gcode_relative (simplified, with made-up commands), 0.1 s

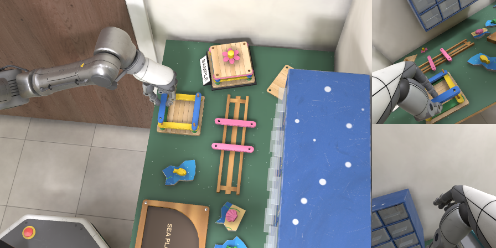R 579 -92 397, 53 58 -63, 81 -56 17, 104, tips 9 -10 133, 25 112 135, 7 113 135, -11 113 131. L 434 462 68, -1 -12 -99, -100 2 1, 4, tips 16 -36 134, 17 -64 136, 7 -48 68, -11 -46 60. Base. Camera 649 -185 1348, -10 41 -90, 99 9 -7

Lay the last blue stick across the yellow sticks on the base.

T2 G91 G1 X0.5 Y-0.1 Z-0.8 A0.0 B0.0 C0.0 S0.5
